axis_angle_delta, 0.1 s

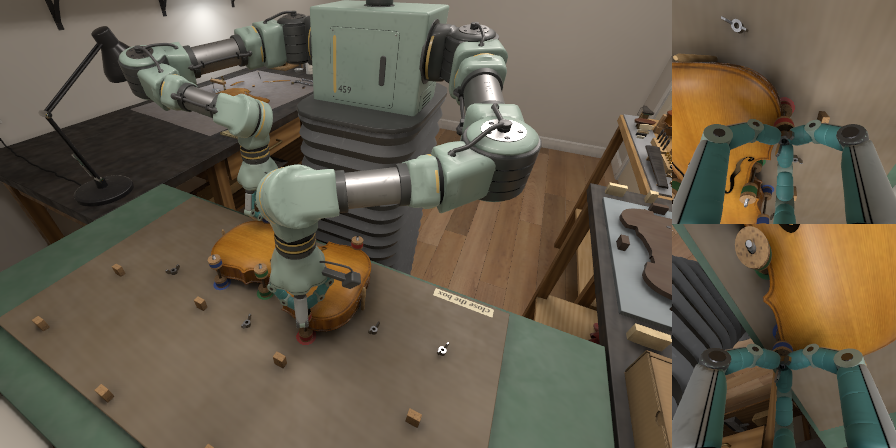R 363 -125 914, 0 0 -100, 54 -84 0, 8, tips 0 -14 132, 10 5 131, -9 6 131. L 559 108 914, 0 0 -100, 82 58 0, 8, tips 0 13 132, 12 -6 132, -9 -4 132. Base. Camera 850 332 1392, -69 -37 -62, -47 88 0

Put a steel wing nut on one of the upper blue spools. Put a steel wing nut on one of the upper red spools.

right position: -0.1 0.1 0.0; rotation: 0.00 0.00 -1.00 38.0; gripper: 0.0; thumb: 0.0 1.4 -1.0; index: -1.7 -1.1 -1.5; middle: 1.6 -1.1 -1.4
left position: -0.2 0.1 0.0; rotation: 0.00 0.00 -1.00 38.0; gripper: 0.0; thumb: 0.0 -1.3 -0.9; index: -1.9 1.2 -1.7; middle: 1.8 0.8 -1.5
base: 0.0 0.0 0.0
